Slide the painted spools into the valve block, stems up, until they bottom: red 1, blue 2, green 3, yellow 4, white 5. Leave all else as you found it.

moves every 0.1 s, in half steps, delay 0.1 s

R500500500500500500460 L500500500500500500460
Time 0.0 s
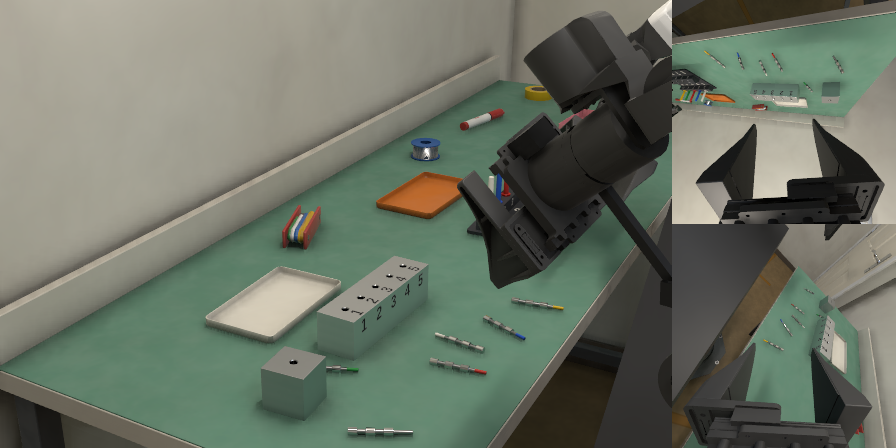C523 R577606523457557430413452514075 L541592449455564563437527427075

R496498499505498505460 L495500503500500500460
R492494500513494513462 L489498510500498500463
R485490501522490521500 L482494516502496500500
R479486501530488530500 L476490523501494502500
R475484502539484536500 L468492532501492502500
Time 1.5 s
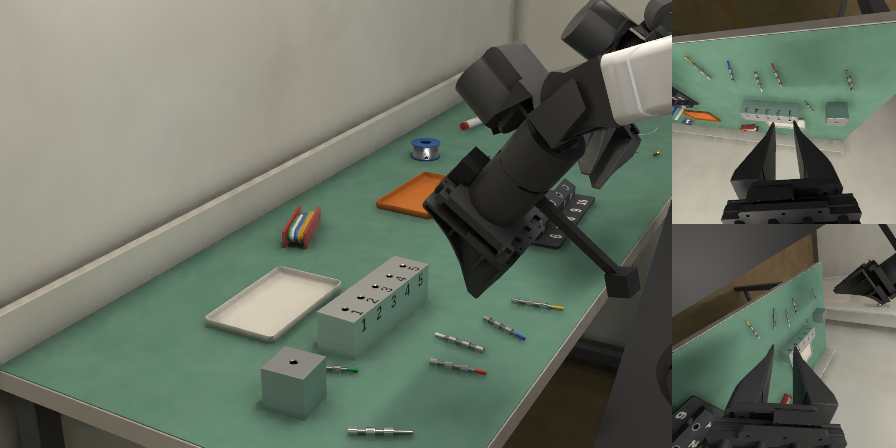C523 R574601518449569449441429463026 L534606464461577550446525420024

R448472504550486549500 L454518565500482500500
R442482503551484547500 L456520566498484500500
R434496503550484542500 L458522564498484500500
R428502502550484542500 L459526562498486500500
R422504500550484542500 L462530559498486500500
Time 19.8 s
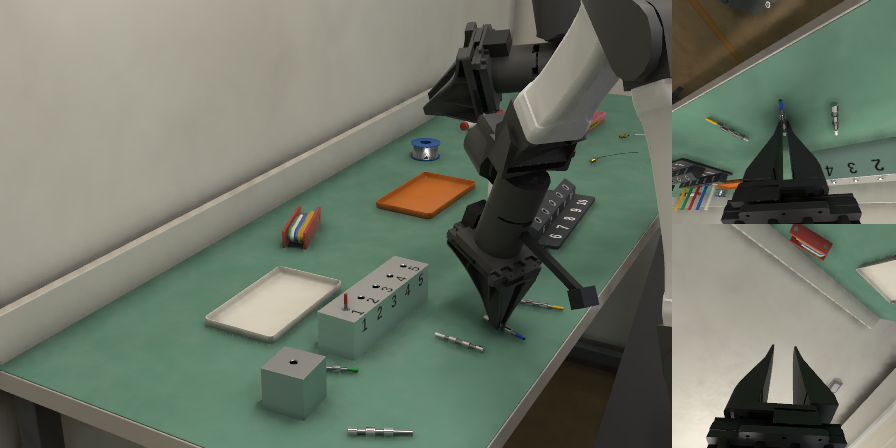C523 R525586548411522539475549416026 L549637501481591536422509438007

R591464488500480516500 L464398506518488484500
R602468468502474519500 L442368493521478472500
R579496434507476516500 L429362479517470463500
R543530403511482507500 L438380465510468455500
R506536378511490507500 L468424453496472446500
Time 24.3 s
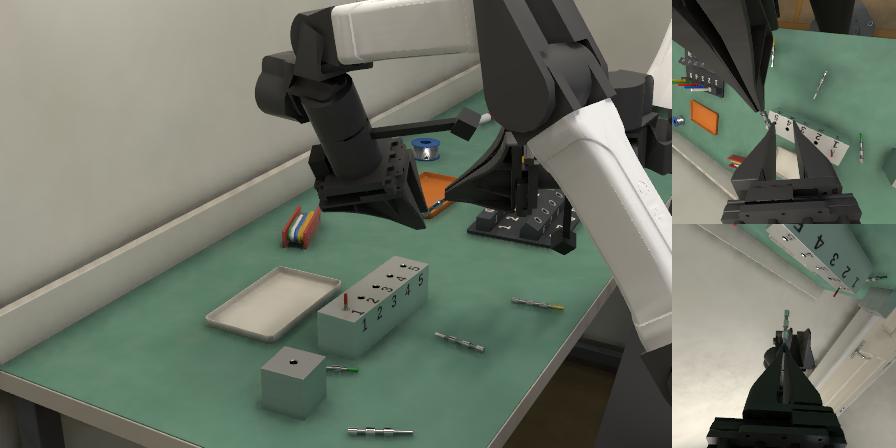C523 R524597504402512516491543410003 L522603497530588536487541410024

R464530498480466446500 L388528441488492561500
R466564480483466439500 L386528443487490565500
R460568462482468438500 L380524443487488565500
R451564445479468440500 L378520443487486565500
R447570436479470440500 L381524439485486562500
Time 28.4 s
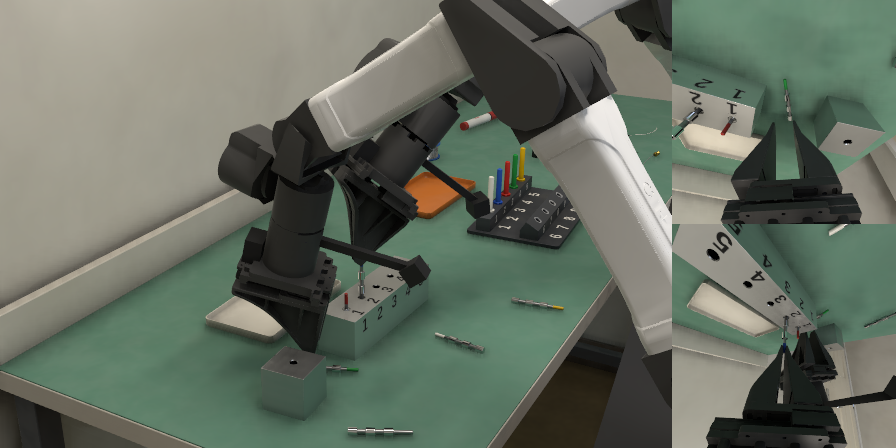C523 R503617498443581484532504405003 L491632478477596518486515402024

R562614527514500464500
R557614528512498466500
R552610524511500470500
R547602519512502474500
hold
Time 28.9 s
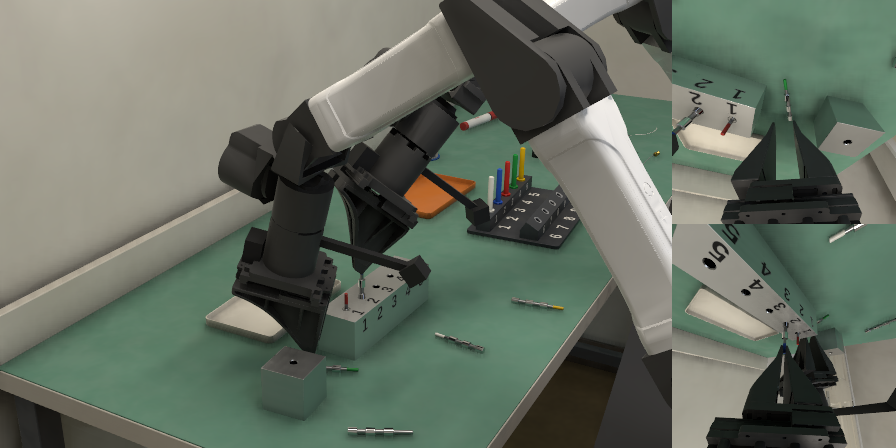C523 R503621498444581485532504405003 L491632478477596518486515402024

hold
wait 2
R533570516508502481500
R522570511505500487500
R519572508505500489500
R519570508
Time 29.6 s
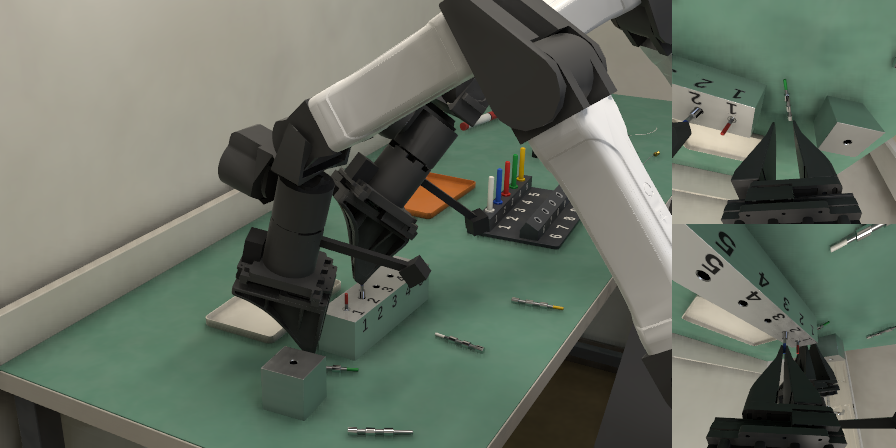C523 R503624498444581485532504405003 L491632478477596518486515402024

R519564508
hold
hold
R519554508505500489513 L499526485494500499496
hold
hold
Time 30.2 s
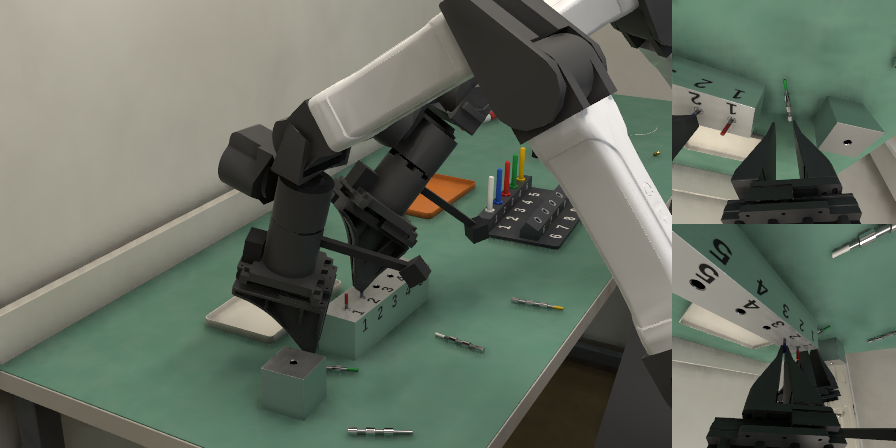C523 R503626498444581485532504405008 L491632478477596517486515402022

hold
R511524507503500495500 L501528486492498498500
R507490504500500498500 L508532483491494494500
R503454503500500502500 L512536482490490491500
R502420500498500508500 L517540479488488489500
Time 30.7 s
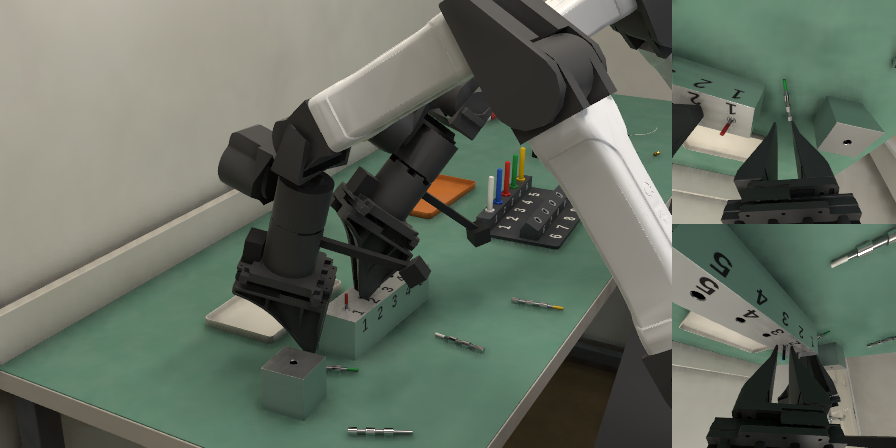C523 R504627498445582485532504405016 L491632478477596517486514402020

R503392503498500510500 L521544478487486487500
R507372504 L524550477485488484500
R503372503 L524552475485490484500
R500392500 L522550476
L517542479488494489500
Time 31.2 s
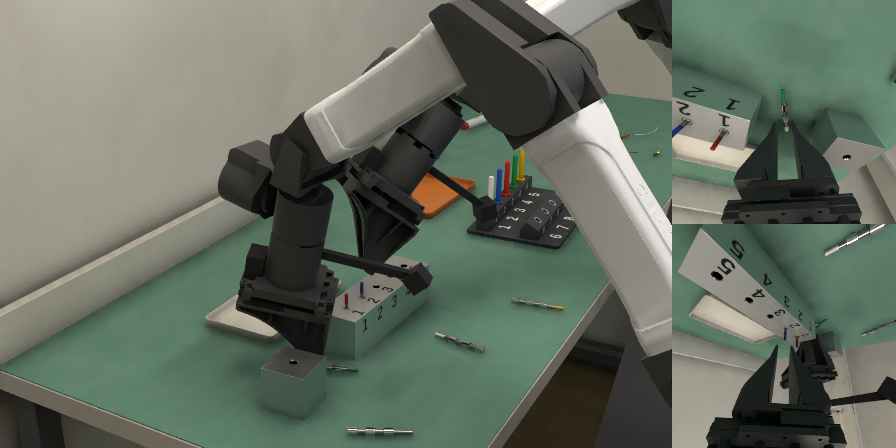C523 R505617499444581484532504405016 L493637476481597513491512401020

R505452503499500504500
hold
hold
hold
R502466500 L512524484491496494487
hold
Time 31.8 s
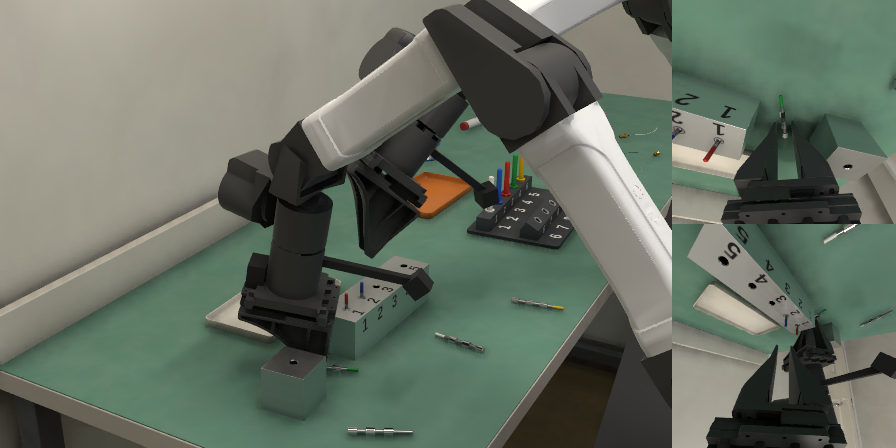C523 R505614499443581484532504405016 L493638476482598512492511401020

hold
L510524484491496494497
hold
hold
R503458497499498512510 L504498491497498497500
R509446488502496527500 L495454503507498504500
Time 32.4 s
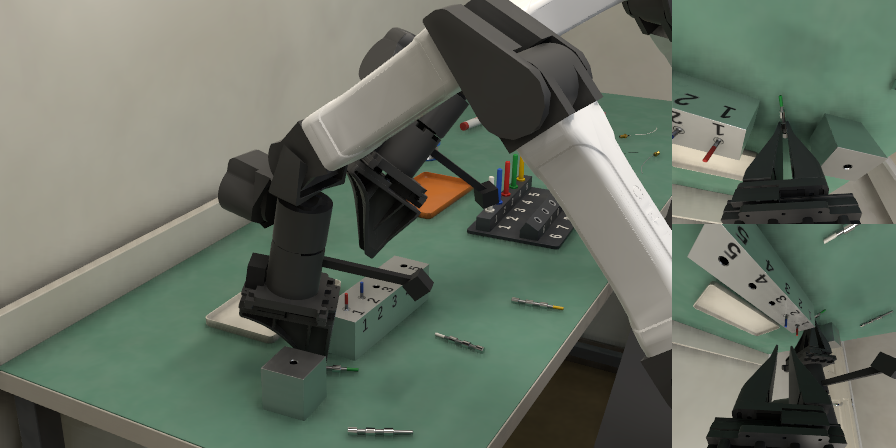C523 R505614499443581484532504405016 L493638476482598512492511401007

R519430482502494544500 L499406506516496504500
R530412478503494556500 L514360501524492495500
R528398476501494568500 L534326494530488484500
R521390478497496575500 L554318482533482471500
R517396488494498577500 L570338479532482458500
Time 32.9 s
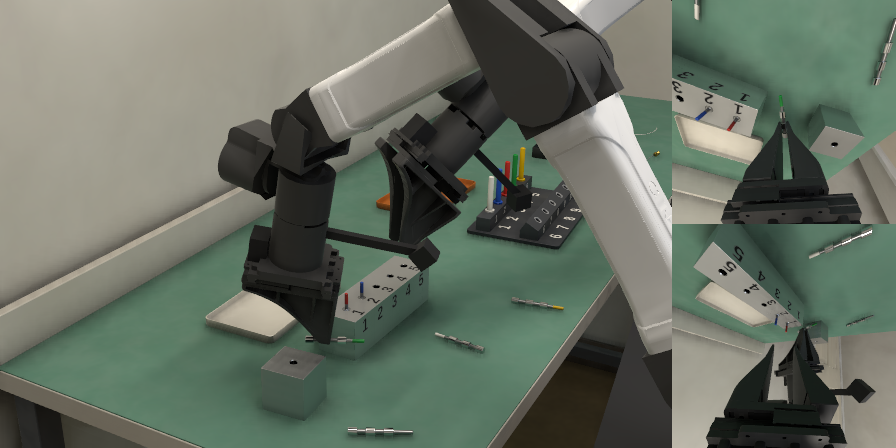C523 R515610496433572483535511407026 L495625475484597519494518402007

R520410492494500577500 L588368485528482449500
R525426491495502575500 L597408500524484442500
R529438488495502575500 L597442516519484437500
R533440489494502577500 L589460541519484435500
R538436495492502578500 L583470567519484435500
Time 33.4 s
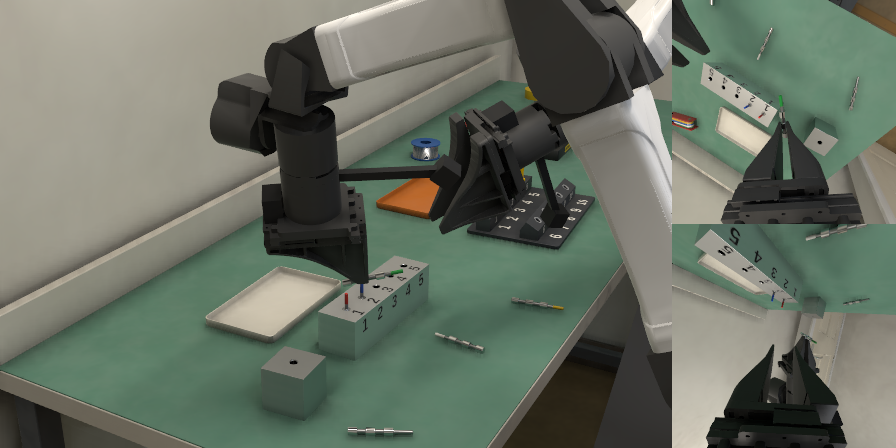C523 R526606494412543479533522408026 L508607473509595531511530405007

R536442502491504572500 L577486586519484435500
R529454507491506564500 L574500595517484434500
R511462507492506552500 L570504596516484438500
R489468504492506541500 L556496585515484446500
R467476502493508531500 L538490566512486458500
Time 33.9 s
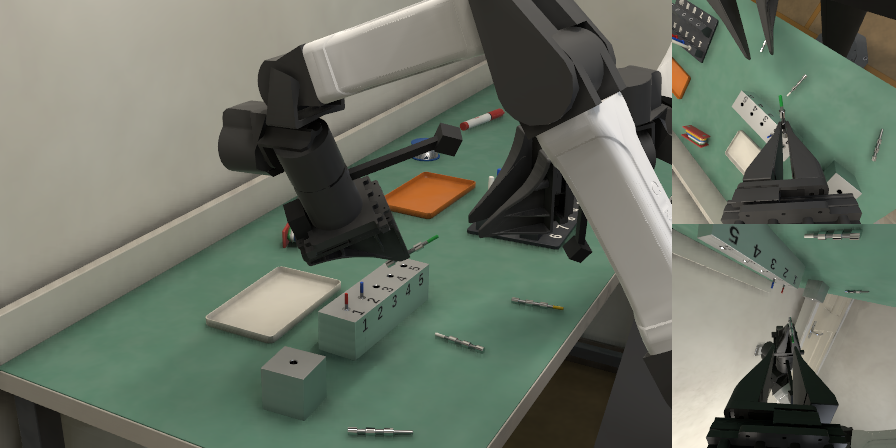C523 R533605494404519478527529408026 L519608485534586539526532409007

R454474504495508523500 L520488546
R453470508494510519500
R457464507
L505494514501496488500
hold
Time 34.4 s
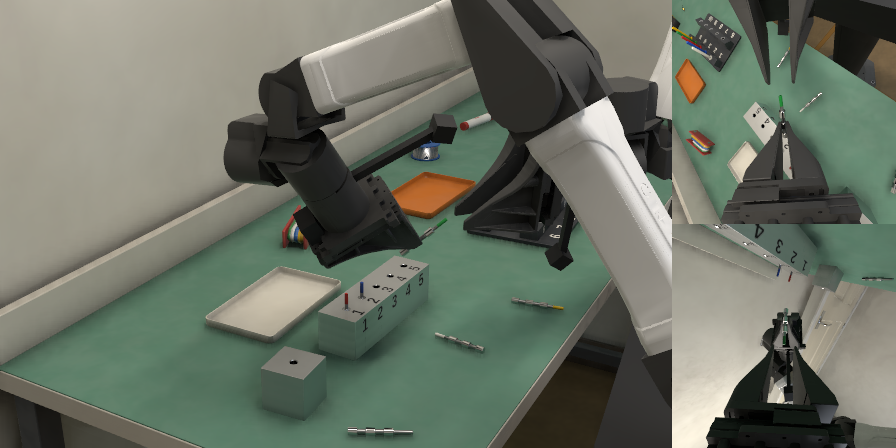C523 R528603494402510480522528407026 L522607491541580544533532411007

R485488505
R482496500501502506500
R471500491501498506500
R464504486501496506500
R460502485
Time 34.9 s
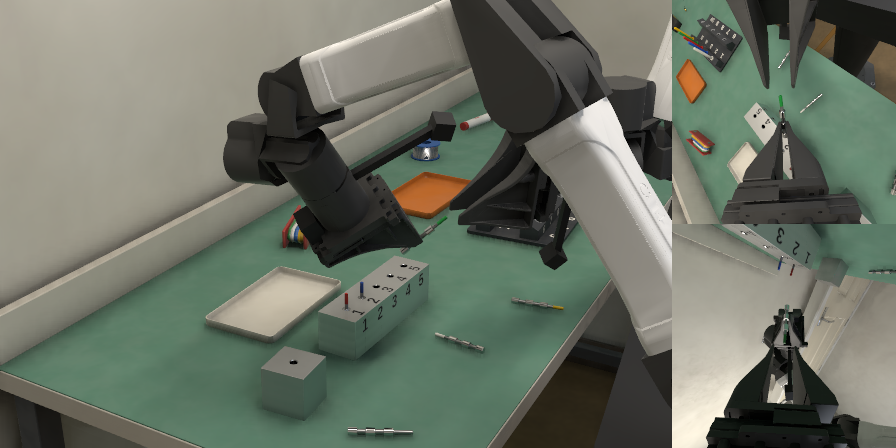C523 R526603494402508480521528406026 L522606491542579544534531411007

R464498486498494508500
R470494487
hold
R482492490
hold
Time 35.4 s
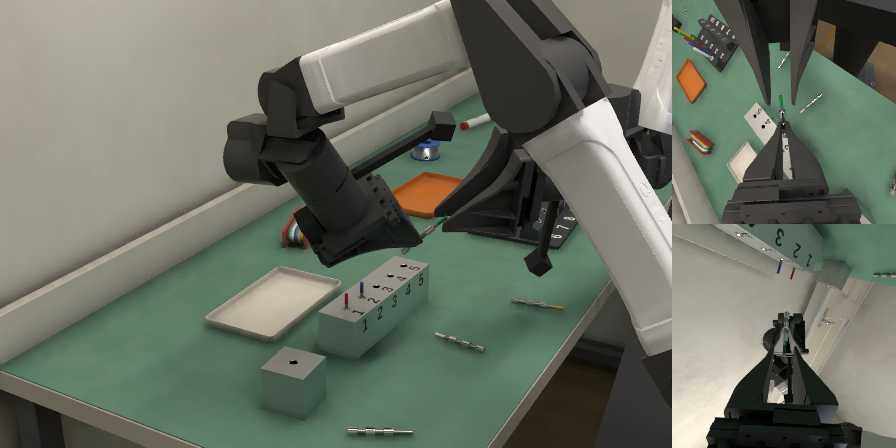C523 R522604493402507480522528406026 L522606491542579544534531411007

hold
R487492493501498506500
hold
hold
R489494493501498506474
hold
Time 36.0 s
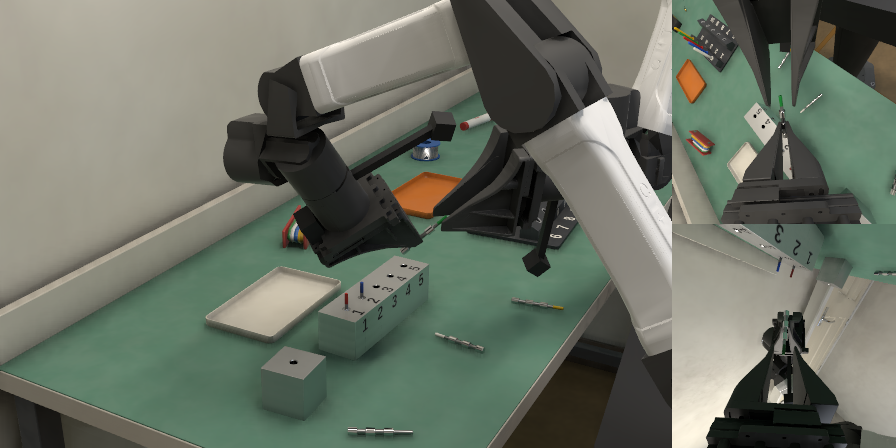C523 R522603493402506479522528407026 L522606491542579544534531411007

hold
R489494493
L504500509500498492513
hold
hold
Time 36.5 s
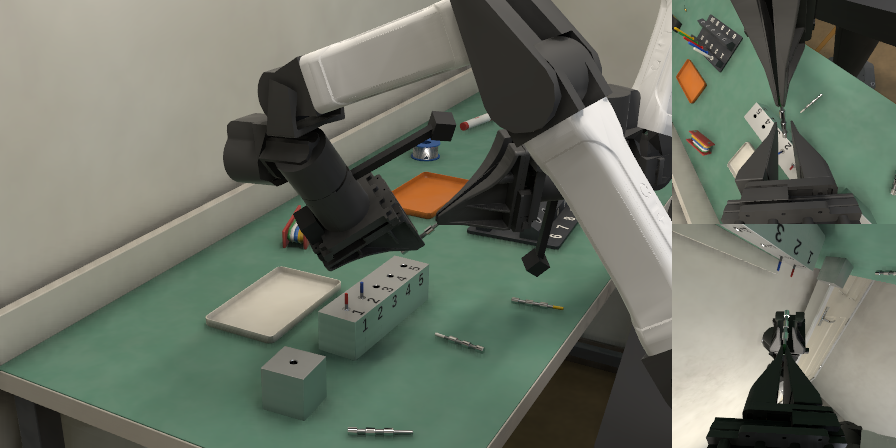C523 R522603493402506479522528407003 L522606491542579544534531411020

hold
R481488495499496498500 L490498498499498496504
R467476499495496486500 L469490476496500501500
R455468506492496472500 L456482461493502511500
R449466515491496459500 L460476452494504527500
R456478523491496451500 L481486448489504537500
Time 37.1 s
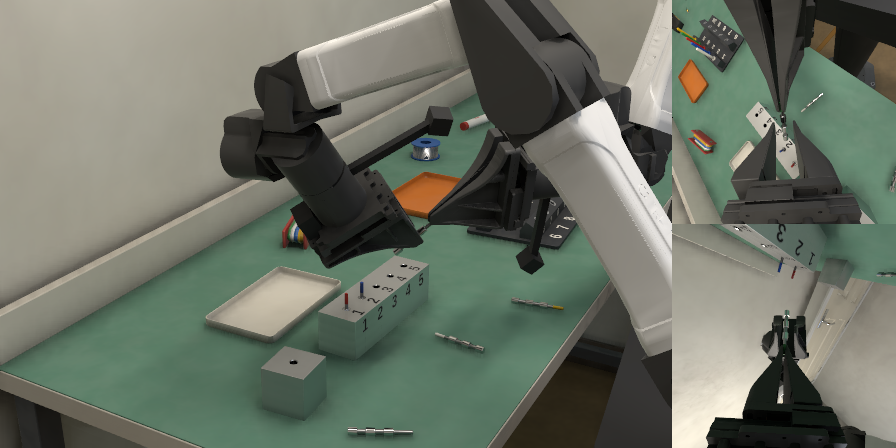C523 R517603493403511480523527406003 L518604490540580545534533412024

R466512523495496443500 L512498456486504544500
R469532528498496438500 L535504465484504550500
R477550528500494430500 L533508475487502556500
R488558526499494424500 L526516484488500559500
R498568528500496422500 L516524483488498559500
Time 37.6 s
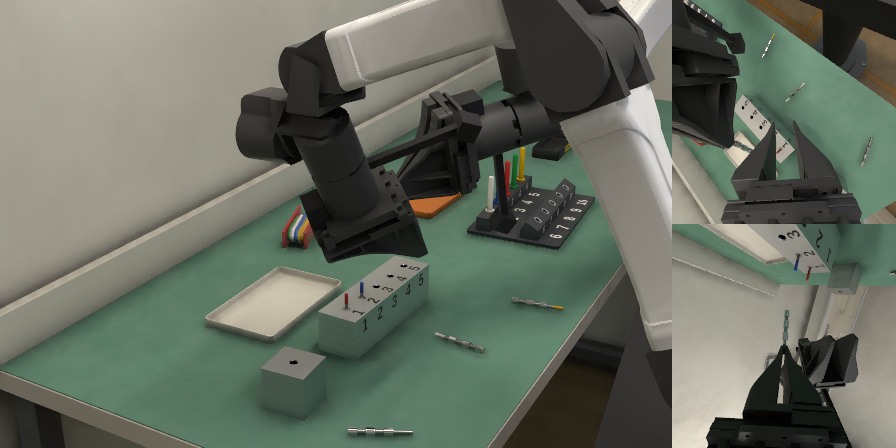C523 R508599498407532480527518406003 L523604482527588538527532409024

R517586531499498424500 L508526481488496559500
R537600527499498426500 L505524481490494559500
R546602523498498436500 L504522482490494559500
R544588514498498446500 L505518481492492560500
R535564508499500461500 L497512485496492552500
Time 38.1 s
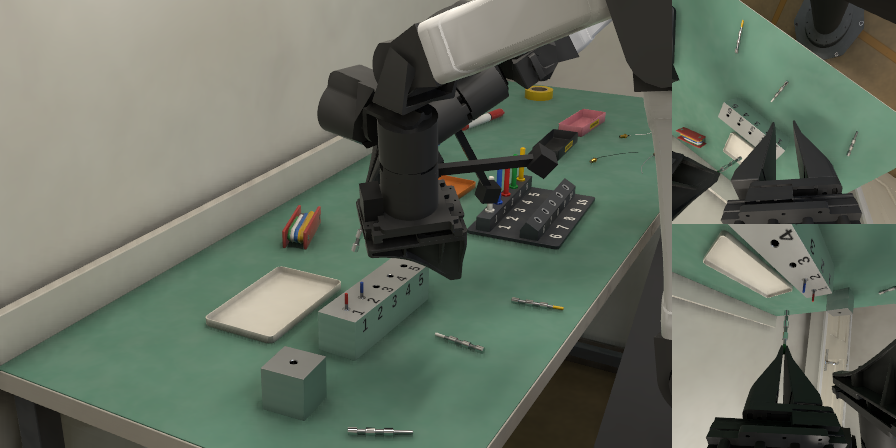C523 R504605504422559479531508405003 L531609477502595531515531406024

R524540502 L485506492499490541500
R513522497495500485500
hold
hold
R495520497499500498500
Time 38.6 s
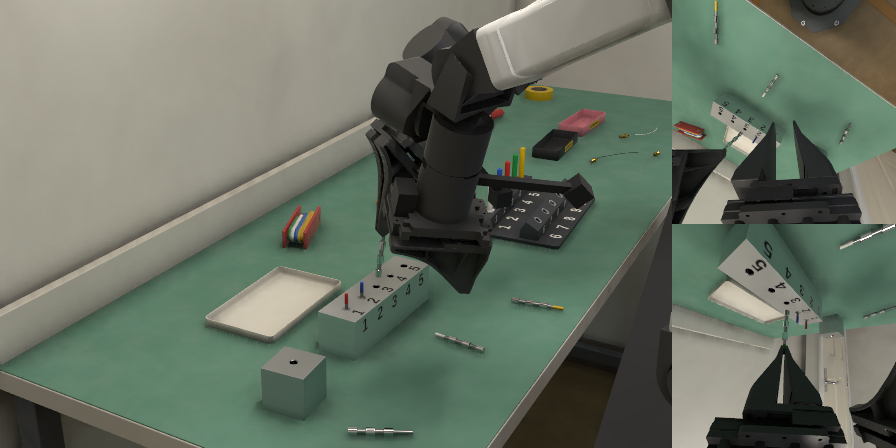C523 R509612505432570480532504405003 L532611475483594529511531406024

R488528497500500500500
R486538499502500500500
R484544498
hold
R490530500
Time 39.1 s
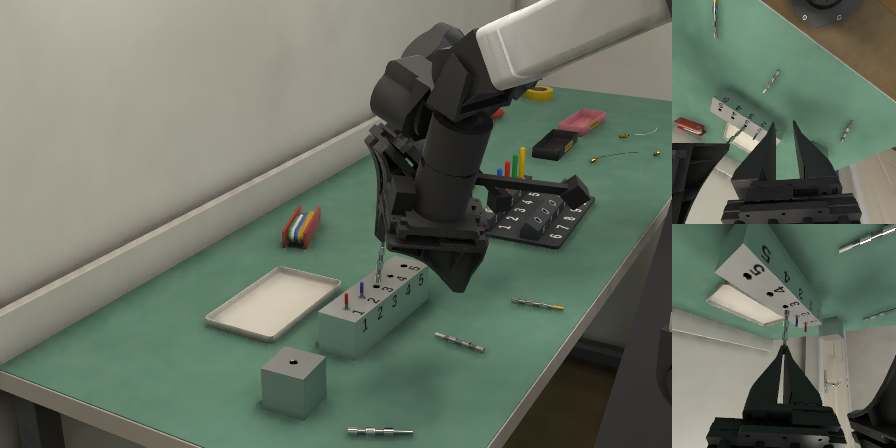C523 R509614505432570480532504405003 L531611476481594529511531406024

R492522500500500500500
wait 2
R505514515502506499500
R516508528504512499500
R525512533507514496500
R532518532508512492500
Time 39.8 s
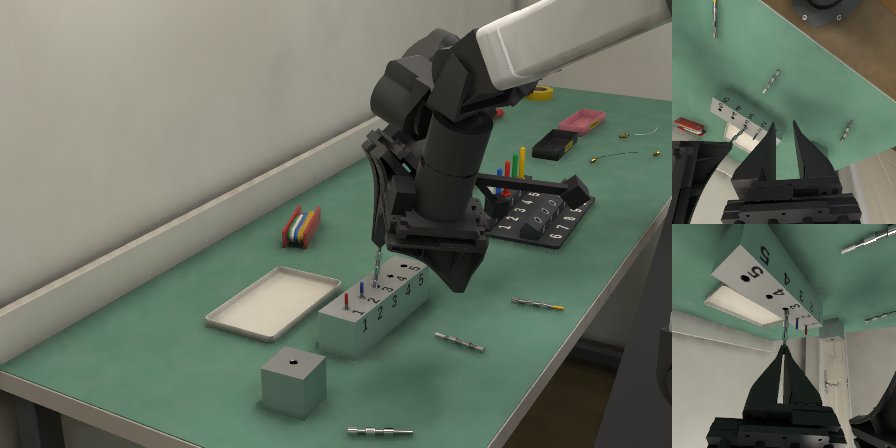C523 R508615505431570480532504405003 L531611476481594529511531406024

R533532526509510479500
R528544521514508468500
R528550519515506460500
R529554517517506455500
R531556517516504457500
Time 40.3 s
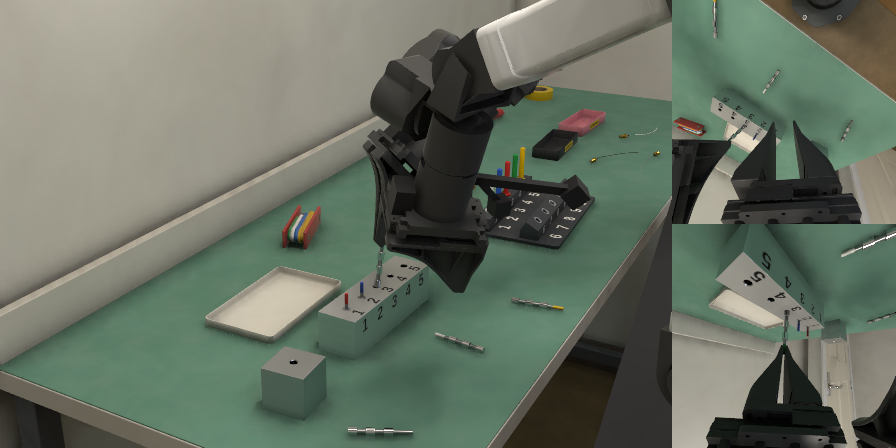C523 R508615506433572483530505405003 L531611476481594529511531406024

R535556518516504459500
R536554521513504462500
hold
hold
hold
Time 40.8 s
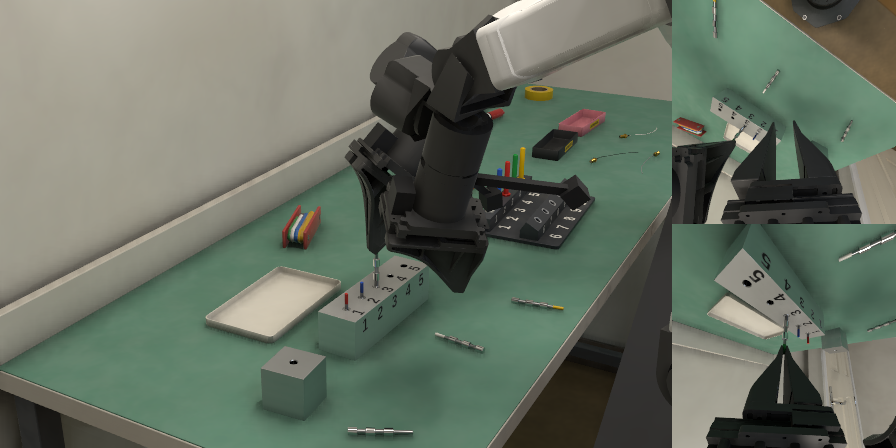C523 R507617505442580485530505405003 L531611476481594529511531406024

R552574522511502470506
R562602523514502466500
R564612523512500466500
R560612524512498468500
R552600522511500472500
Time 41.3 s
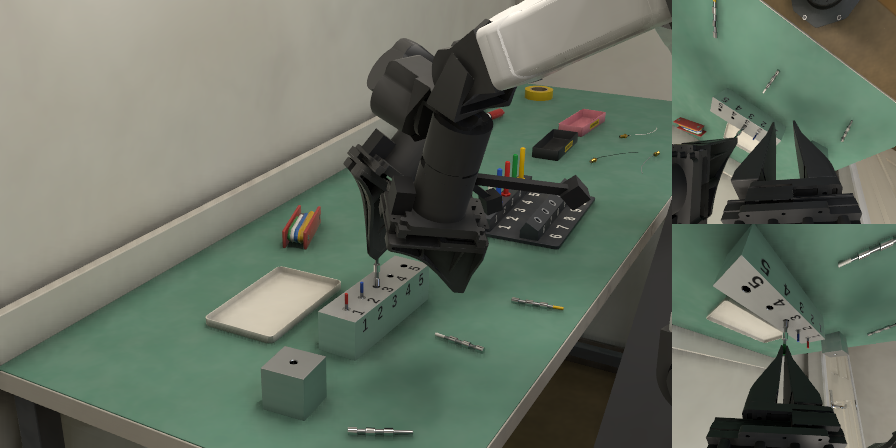C523 R508619505443581485531505405003 L531611476481594529511531406024

R549598518510502474500
R547590517
R547576517510502476500
hold
R547564519
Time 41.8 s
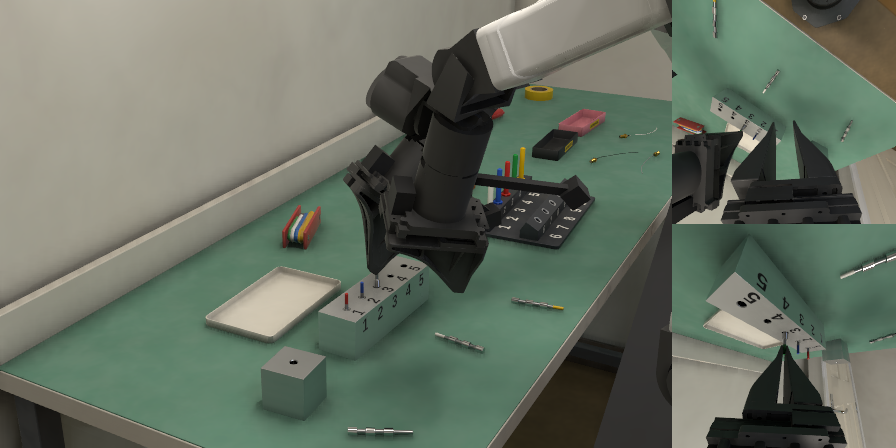C523 R508624505443581485531504405003 L531611476481594529511531406024

R545564519
R534566514506500481500
R522566509505500487500
R519568508505500489500
R517568506
R519564508505500489500
R519552508
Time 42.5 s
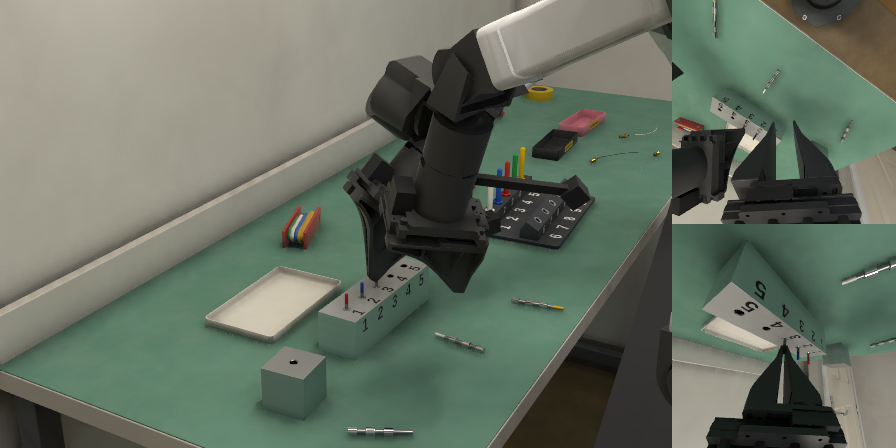C523 R507626505443581485531504405003 L531611476481594529511531406024

hold
hold
R519552508505500489513
hold
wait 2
R516514512503500495510 L498494483500502508500
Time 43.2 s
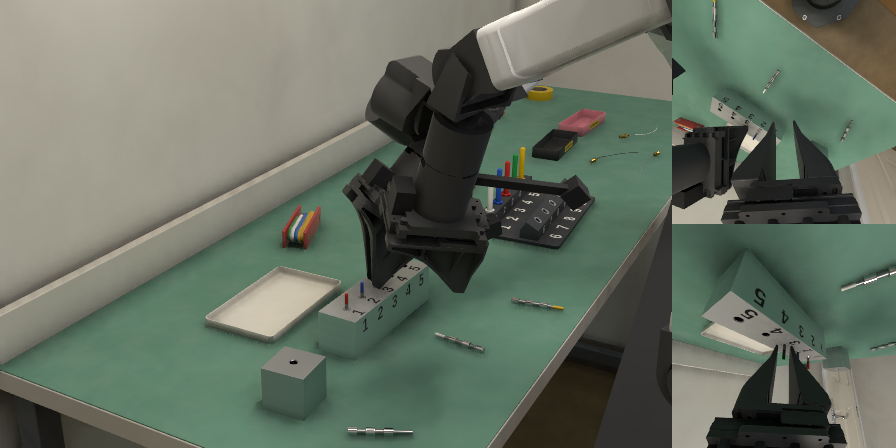C523 R508628505444582486531504405016 L531611476481594529511531406024

R519470523504502499500 L495486452494512515500
R523424542506504508500 L490484455493524523500
R525382569506510520500 L481484495492536533500
R526352599509516531500 L483494547492536535500
R526342627511522542500 L500510597493532531500
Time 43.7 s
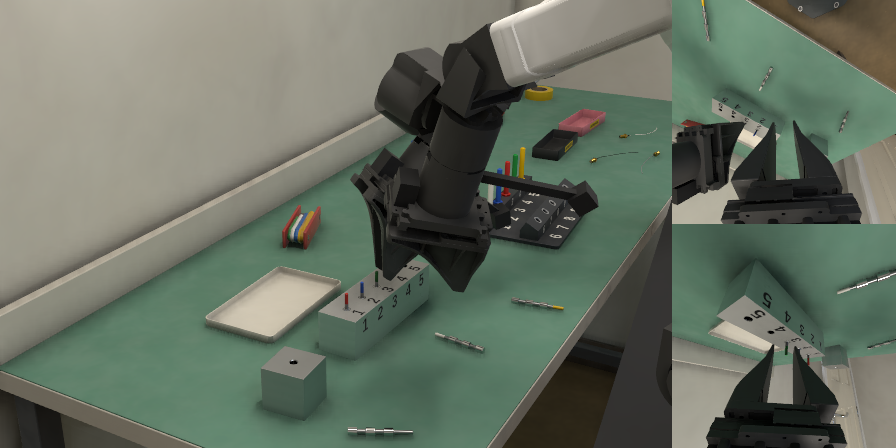C523 R511623509443581487529505405026 L530609472477593529501530405024

R534362645514526544500 L512518634496524528500
R547394651517528543500 L520522651500516525500
R560422649519530541500 L530526647503508521500
R569436643523532542500 L539528641506504520500
R569438635524534545500 L549532635508502518500
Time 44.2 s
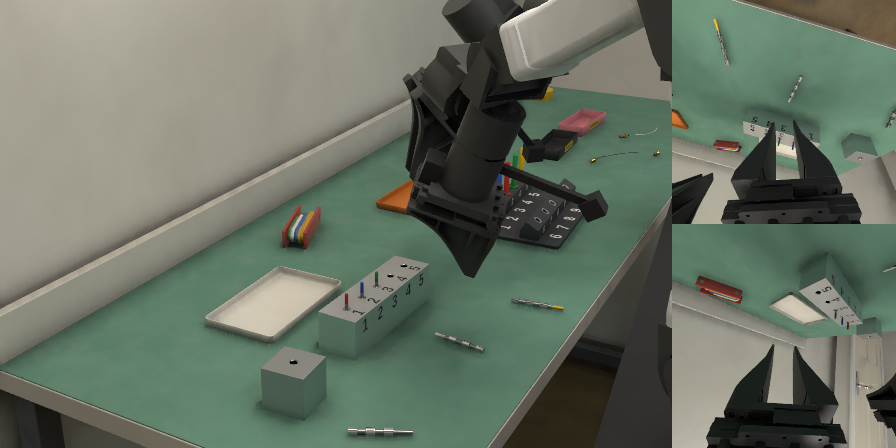C523 R522603533426568502511515402026 L538614493472591530480525405024

R563434626526536549500 L558538629509500516500
R553432617525536551500 L566542620509500516500
R546430609525538553500 L569548610507500516500
R544430601525540553500 L565548593507500514500
R543428590525540553500 L549548571503500513500
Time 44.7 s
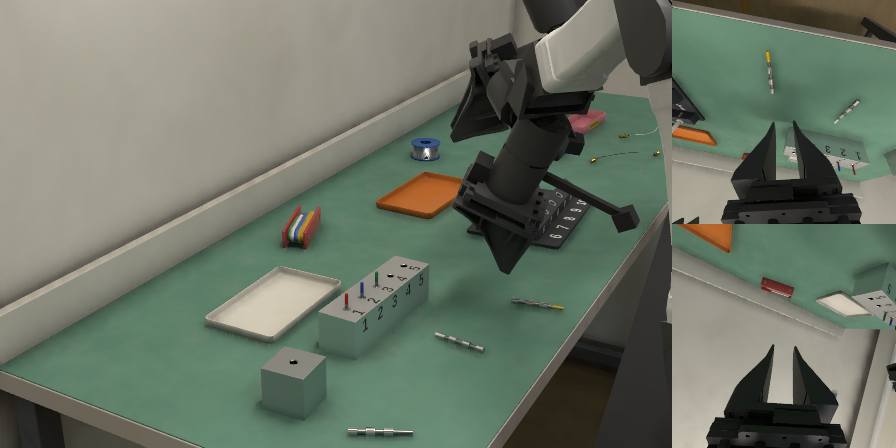C523 R536597553416548525487527405026 L554623512468589533471524407024

R543428582523542553500 L529540550
R548428577521542550500 L514530538502496511500
R542436567517538543500 L503518531
R531448552
R518460537
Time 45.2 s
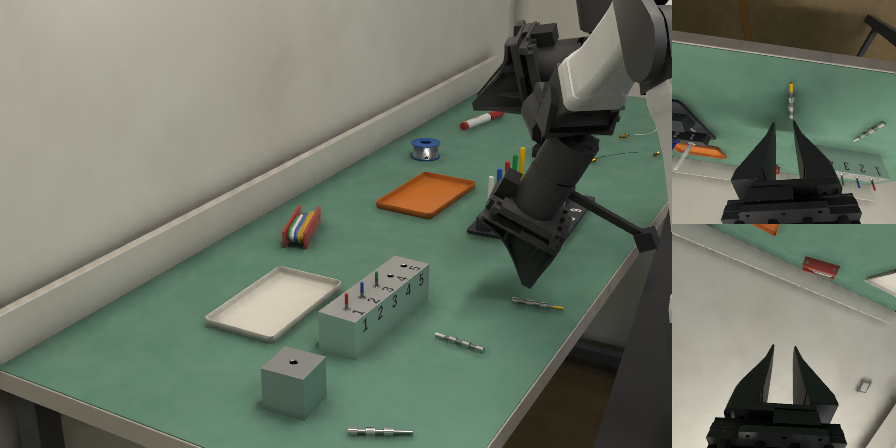C523 R545589564414524545462531413026 L561630517466589531469521407024

hold
hold
L499522504495504503500
L499542485487508501500
R509492512503506505500 L501554480484508500500
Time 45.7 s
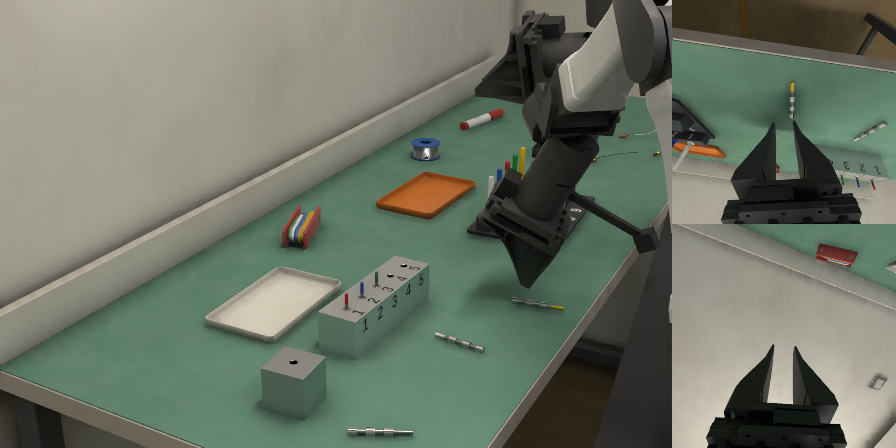C523 R545586566415519550457530415026 L560630518465588531469520407024

L501558478482508500500
L501554480484506500500
L502546482
L501534486490504500500
hold
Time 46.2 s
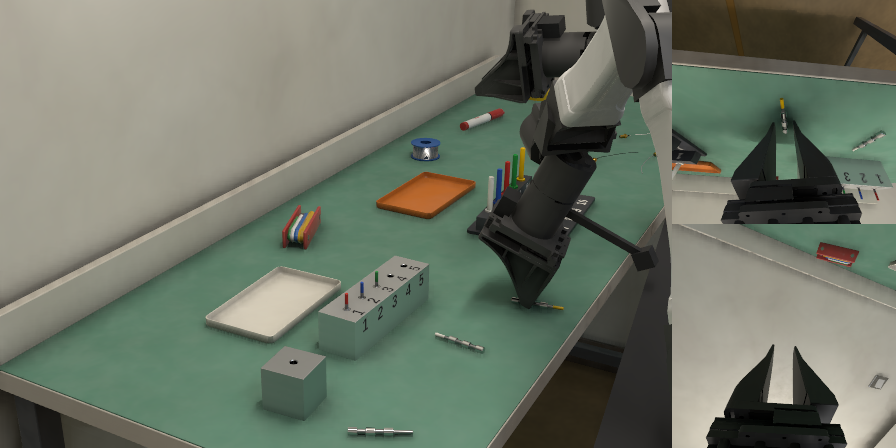C523 R545586567415518550457530415026 L560637515466590526467514407024

hold
L502522490494504501483
hold
hold
L500522492494502501497
hold
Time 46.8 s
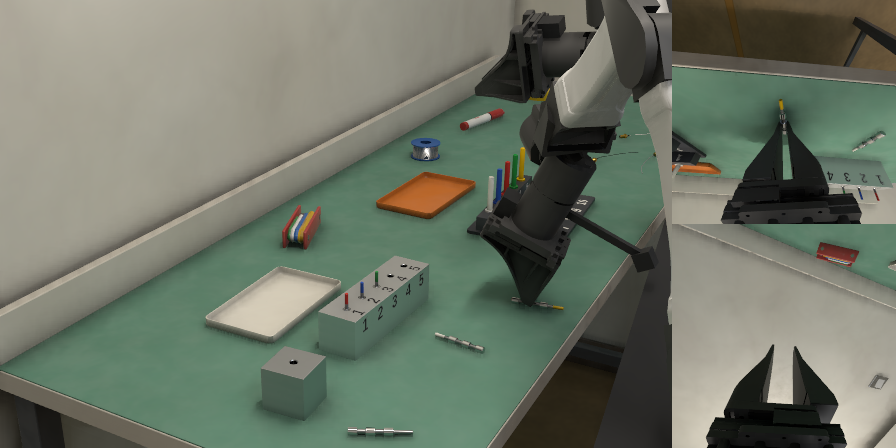C523 R545586567415518550456530415026 L560637515466590526466514407007

hold
R516494510503502503500 L500516492494502499500
R537492507502490500500 L494478490503502497500
R562492500502474499500 L485436484510500494500
R573496476502458499500 L463410465509500486500
R563514443505446495500 L440390441507498479500
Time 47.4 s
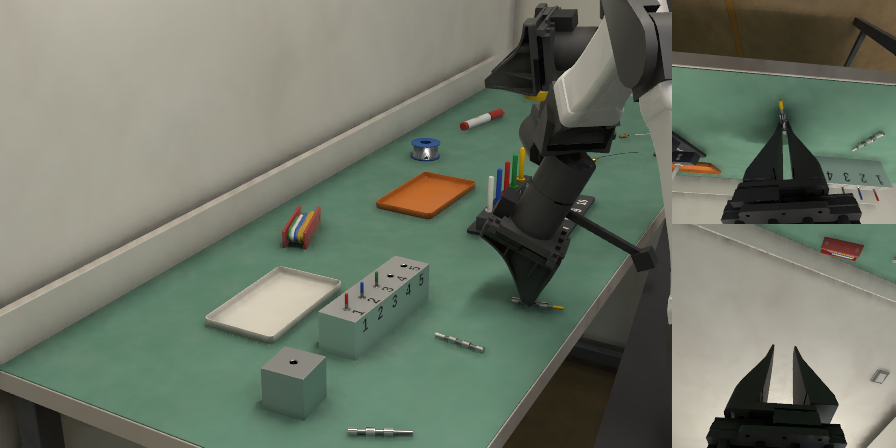C523 R551581568412513546458528413026 L559634514467591526467515407007

R524544399509444490500 L423388418504496472500
R485572369512452484500 L424408394498496467500
R467584349512460482500 L441430373493500459500
R463562350512472494500 L461438368491502453500
R466522365510486511500 L474428389498504446500
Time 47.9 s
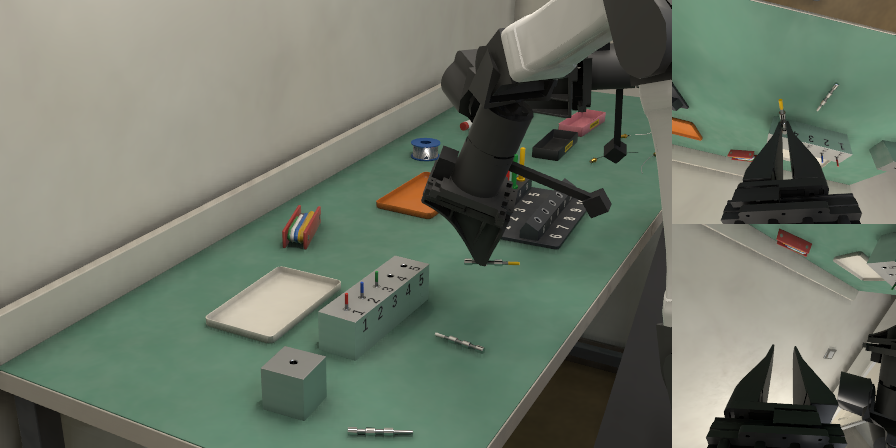C523 R551591544403519516491533406026 L539616500478593528479524405007

R468492371505494522500 L484416427507504444500
R478488374502498525500 L498428475510504441500
R490494375498500524500 L510442521510502441500
R500498375492502525500 L522472556504496437500
R502500384486504524500 L539506569494492431500
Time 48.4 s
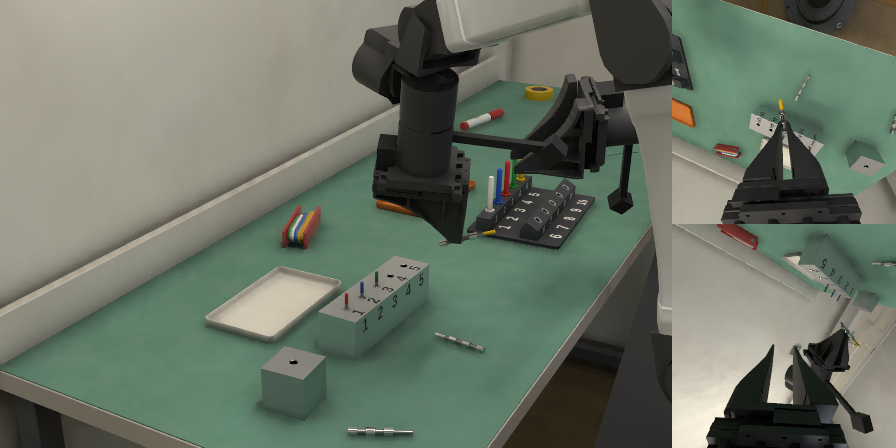C523 R549598519402517505502538407026 L533605494499595532488532406007

R492498410482506523500 L555518572488490429500
R478494444 L559510573488490436500
R464488479486512517500 L555496556493492451500
R458482503492512517500 L547490536
R465478510
